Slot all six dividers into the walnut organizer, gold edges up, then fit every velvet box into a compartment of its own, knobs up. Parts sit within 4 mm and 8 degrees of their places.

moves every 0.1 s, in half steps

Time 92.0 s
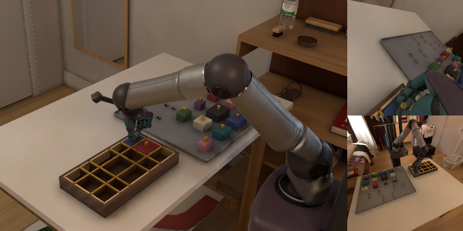C532 R479710544498600501527499596007t515535625i524556626m506557625r490541560l478541554e535614467

R510466501500502500500t500499500i500501500m500501500
R527440503500508500500t500497500i500503500m500503500
R569436509500526500500t500495500i500505500m500505500
R614450514500544500500t500491500i500511500m500510500r500500502l500500502
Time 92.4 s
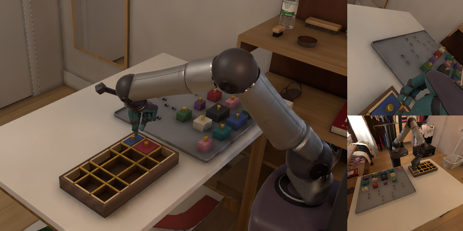C532 R485702544498600501534499594015t514531625i524560626m506562626r490541560l478541555e539610467

R646472517498558499500t500493500i500509500m500507500r500500503
R661486518498564499500t501497500i500505500
R667496518498568499500r500500502l500500502
R667500518499568497500r500500502
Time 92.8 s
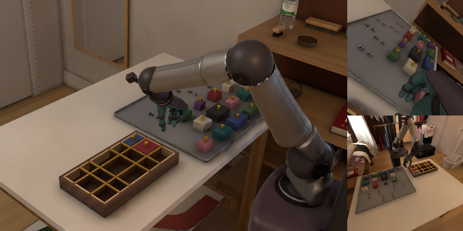C532 R509699547499600501564500577026t515526625i524567626m506567626r490541563l478541557e546605466

R667506518499568497500
R661514518499564497500r500500502
R633532515499548497500r500499501l501499501
R596544510499530497500r500499501
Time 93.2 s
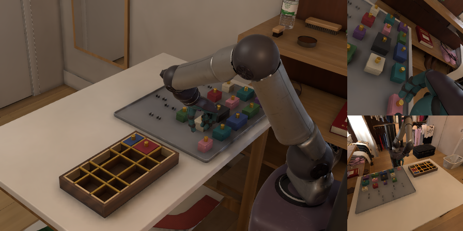C532 R533703550500600501585500553026t515526625i524567626m506567626r490541565l478540559e549602468

R556538505r500499501
R529522502l500499501
R513508500500502500500
hold
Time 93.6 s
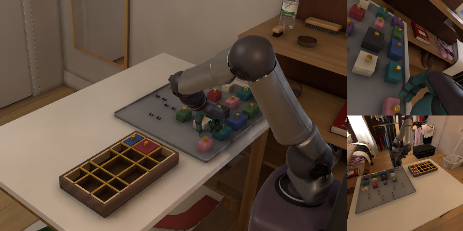C532 R538706550500600500587499549026t515526625i524567626m506567626r490540566l478539560e547603469

R504500501
hold
R501506503t500507500i500494500m500494500
R501522503499502502500
R499530502t500507499i500493499m500494499
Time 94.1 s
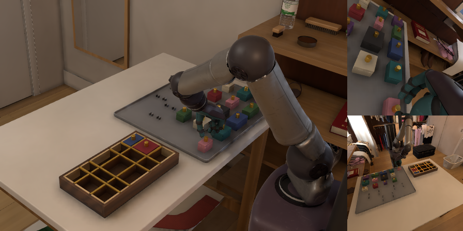C532 R538708550500600500587500549017t515531625i524563626m506563626r490540566l478539560e547604470

R500530500t500507499i499493499m500494499
R502522501m500495500
Rt499500500i500496500m500496500
Rt500501499i500501500m500500499
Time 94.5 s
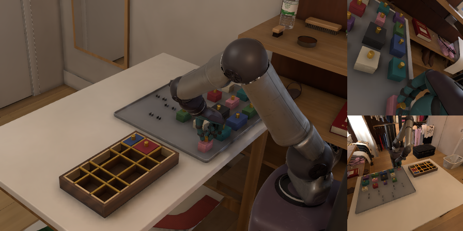C532 R538711550500600500587500549007t515535625i524557625m506558625r490540566l478539560e544606471

Rt500507498i500500499m500499499r500500498l501501498
Rr500500497
Rm500499500r500500497l501500497
Rt500505499i499499500r500500497l500500498
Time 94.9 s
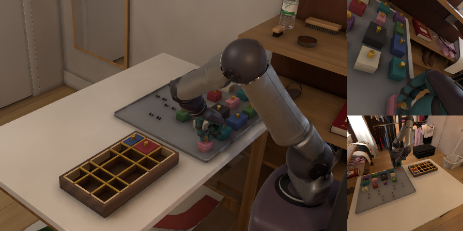C532 R538712550500600500587500549007t515536624i524558624m506558625r490540564l479539557e544606471

Rr500500497l500500498
R502484501l500501498
R503454499
R489420488500494500500r500501498l500501498
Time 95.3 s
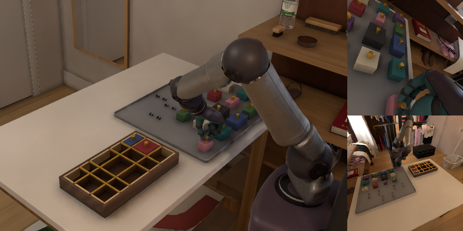C532 R538710550500600500587500548007t515536624i523558625m506559625r490540561l479540555e545605470

R469396468500482500500
R440402441500462500500
R414430419500440500500
R396460402500424500500
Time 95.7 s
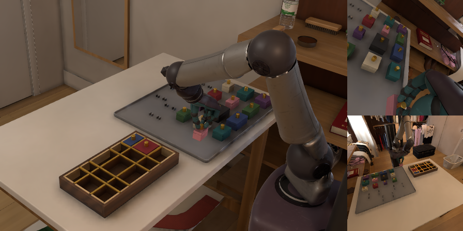C532 R530695543500600500578500562007t515536624i523558625m506559625r490541559l478541553e558598465

R387484393500414500500
R384494390500410500500
R384498390500410500500
R384498390499410502500
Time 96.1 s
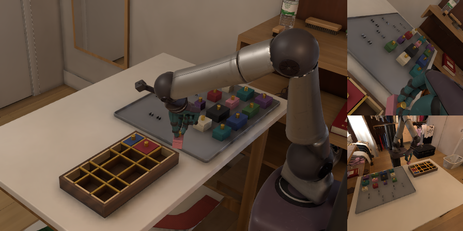C532 R512693526500600500541500591007t515536624i523558625m506559625r490541559l478541553e567595460

R384498390499410502500
R384498390499410502500
R384498390499408502500
R386502390499412502500
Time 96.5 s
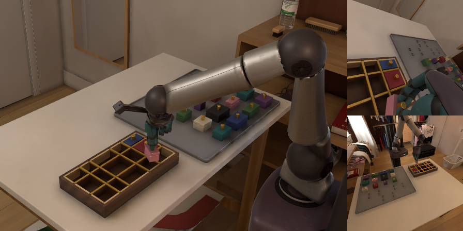C532 R493693509500600500492500600007t515536624i523558625m506559625r490541559l478541553e569594458

R384510390499418502500
R398524403499434502500
R421540424499458502500
R451542453
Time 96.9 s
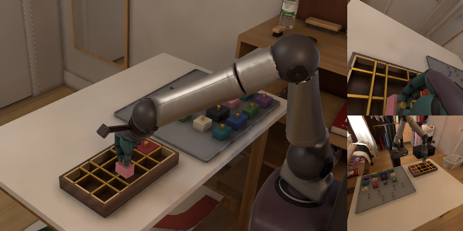C532 R476696492500600500454500589007t515536624i523558625m506559625r490541559l478541553e565597456

R476530477499492502500
hold
hold
hold
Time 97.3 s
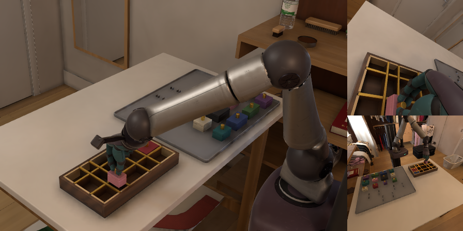C532 R472700489500600500451500587007t515536624i523558625m506559625r490541559l478541553e561599454

hold
R504504501501500496500
R506510500504498495500
R504518499
R504524499
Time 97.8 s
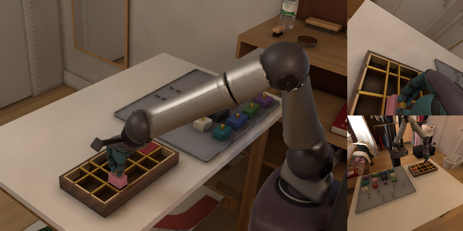C532 R473701489502600501450500587007t515536624i523558625m506559625r490541559l478541553e560600453

R504520501
hold
hold
hold
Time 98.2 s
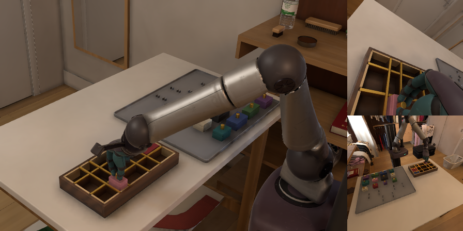C532 R473704489502600502450500587007t515536624i523558625m506559625r490541559l478541553e559601452

R502498501
hold
R502504501
R502514501
R503524499
R501530498
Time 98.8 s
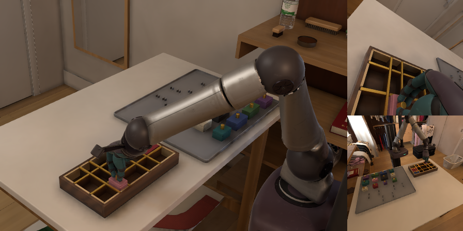C532 R473706489502600502450500587007t515536624i523558625m506559625r490541559l478541553e558602452

R501528498
hold
hold
hold
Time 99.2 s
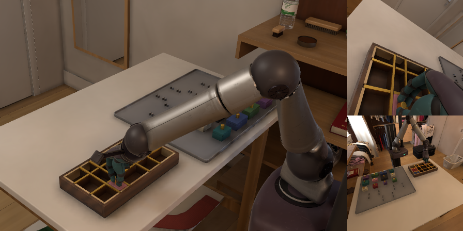C532 R472709489502600502450499587007t515536624i523558625m506559625r490541559l478541553e556603450

Rt500503499i500499500r500501500
R503494503t500501500m500499500
R509468510t500499500i500501500m500501500r500499500
R517440523500504500500t500497500i500503500m500504500r500499500
R542436557500512500500t500495500i500506500m500505500
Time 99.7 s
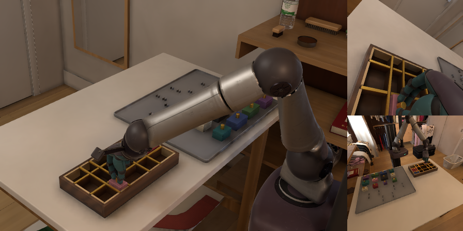C532 R473706490502600502451500587010t515534625i523559625m506560625r490541559l478541553e558601452

R567450593500520500500t500491500i500509500m500509500r500500502l500499502
R587474621500528500500t500493500i500506500m500505500r500500504l500499504
R595488635499532502500m500503500
R598496638499536502500r500501503l501499504
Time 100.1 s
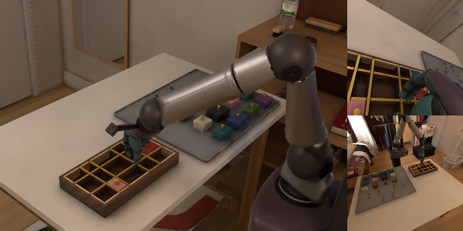C532 R484700507502600501462500593026t515526625i523567625m506567625r490540563l478540557e565596458

R600498639499536502500r500500502
R600498639500538500500r500500502
R600498639500538500500
R598498638500538500500r500500501
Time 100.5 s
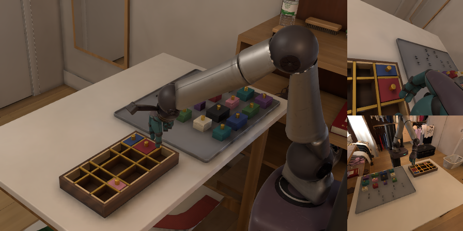C532 R500700529501600500482500598026t515526624i523567625m506567625r490541565l479539559e567594464

R600500639500538500500
R600500639500536500500
R600500639499536502500
R600498639501536503500
